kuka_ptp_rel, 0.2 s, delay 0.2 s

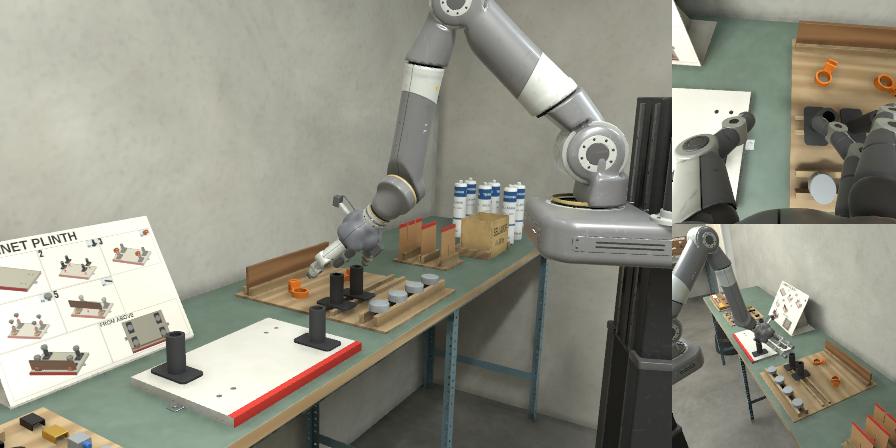R joints 0 38 -8 133 28 -39 102, 599 -132 139, 62 -30 -72, -43 -90 1, 78, tips 0 -52 176, 30 122 159, 0 50 178, -30 124 157. Torso joints 918. Base. Camera 364 1284 535, 15 -97 -20, -99 -15 1

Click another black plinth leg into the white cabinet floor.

PTP_REL {A1 8.92, A2 -0.35, A3 -0.01, A4 0.62, A5 -10.08, A6 -0.39, A7 1.80}
GRIP(79.1)
